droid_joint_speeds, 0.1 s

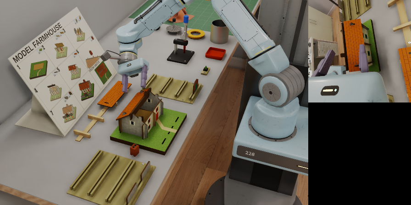R joints 114 45 44 99 -128 -70 -64, 254 -471 118, 79 29 -54, 0 -88 -48, 65. Torso joints 416. Base. Camera 1222 25 838, -75 -31 -58, -38 93 0

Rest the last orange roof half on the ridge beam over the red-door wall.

[0.14, 0.23, -0.03, -0.37, -0.37, 0.15, -0.50, 0.04, 0.001, 0.000, 0.000, 0.00]
